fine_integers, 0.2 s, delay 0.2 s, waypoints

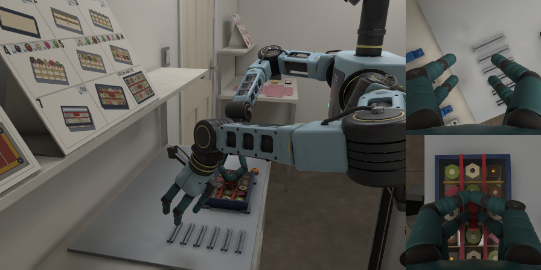R 397 11 887, 1 54 -84, 100 -1 0, 0, tips 19 -8 127, 19 2 125, -19 12 130, -19 -13 130. L 461 312 943, 38 -18 -91, -42 -91 1, 48, tips 19 32 131, 19 -32 131, -19 -32 131, -19 32 131. Base. Camera 250 999 1364, 22 -92 -32, -97 -23 1
39691,1050,88737,-19041,-18947,-5632,0,1858,-823,12686,1857,237,12460,-1857,1227,13021,-1857,-1277,13005,46108,31231,94290,29050,-6360,6413,4768,1867,3213,13115,1857,-3175,13130,-1857,-3154,13110,-1857,3162,13113,0,0,0

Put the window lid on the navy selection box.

39689,1038,88651,-19037,-18939,-5630,0,1858,-1095,12856,1857,615,12628,-1857,110,12607,-1857,-161,12595,46117,31151,94313,29111,-6307,6442,4831,1867,3215,13113,1857,-3257,13114,-1857,-3110,13048,-1857,3119,13051,6,-26,-6
